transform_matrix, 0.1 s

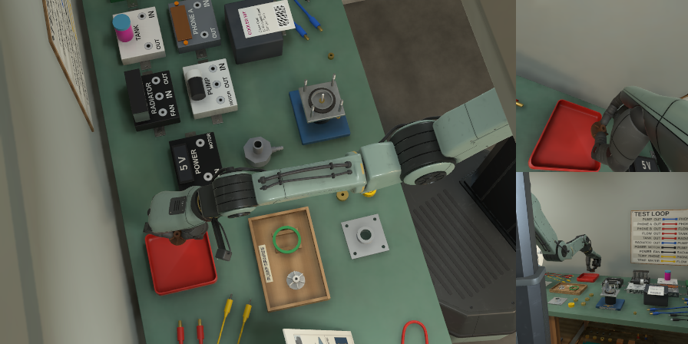R 760 -285 67, -1 0 -100, 77 -64 -1, 7, tips 22 36 129, 24 71 132, 8 54 76, -13 52 68. Base. Camera 881 160 1591, -20 -29 -94, -83 56 1
matrix: 0.639 0.769 -0.012 0.760 0.769 -0.639 0.004 -0.285 -0.004 -0.012 -1.000 0.067; gripper: 0.007; thumb: 0.022 0.036 0.129; index: 0.024 0.071 0.132; middle: 0.008 0.054 0.076; ring: -0.013 0.052 0.068
base: 0.000 0.000 0.000

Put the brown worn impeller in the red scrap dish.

matrix: 0.640 0.768 -0.003 0.759 0.768 -0.640 0.002 -0.286 -0.001 -0.003 -1.000 0.057; gripper: 0.000; thumb: 0.023 0.044 0.126; index: 0.025 0.063 0.128
